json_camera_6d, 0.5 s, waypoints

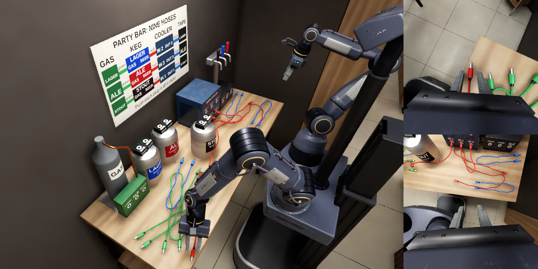R 422 -292 1194, -25 65 71, 31 -64 70, 31. L -33 432 913, -8 95 31, -98 -12 13, 31. Base. Camera 1759, 1 -73 -68
{"right": {"position": [0.422, -0.292, 1.194], "rotation": [-0.917, -0.396, 0.040, 0.309, -0.644, 0.700], "gripper": 0.031}, "left": {"position": [-0.033, 0.432, 0.913], "rotation": [-0.161, 0.293, -0.943, -0.984, -0.120, 0.131], "gripper": 0.031}, "base": [0.000, 0.000, 0.000]}

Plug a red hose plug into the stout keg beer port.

{"right": {"position": [0.422, -0.292, 1.194], "rotation": [-0.917, -0.396, 0.040, 0.309, -0.644, 0.700], "gripper": 0.031}, "left": {"position": [-0.034, 0.448, 0.928], "rotation": [-0.155, 0.296, -0.942, -0.985, -0.118, 0.125], "gripper": 0.031}, "base": [0.000, 0.000, 0.000]}
